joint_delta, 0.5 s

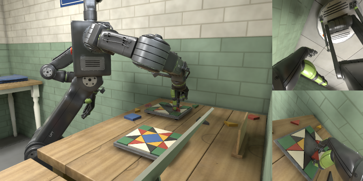R joints 64 70 -84 119 78 -42 -8, 396 -204 865, 0 0 -100, 55 84 0, 27, tips 15 25 124, 24 66 125, 6 67 125, -10 41 61, -21 40 56. L joints -60 3 -2 141 0 -108 26, -63 192 755, -86 -22 -46, -39 -32 87, 96, tips 15 12 123, 21 -106 124, 4 -106 125, -13 -107 122, -28 -104 102. Torso joints 420. Base. Camera -24 -1025 1135, 25 94 -21, 97 -26 0

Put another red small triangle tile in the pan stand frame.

R494499498494495507498485t500504499i500498500m500499499r500500501l500500500 B500500500
